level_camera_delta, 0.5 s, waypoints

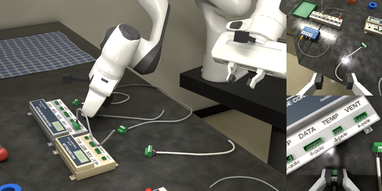R -183 577 1154, -50 87 2, 4 0 100, 9. L 228 397 943, -45 71 -55, -77 0 64, 38. Camera 598, -1 42 91, 100 2 0

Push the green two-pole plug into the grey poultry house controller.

R512452505500500500491 L500500500
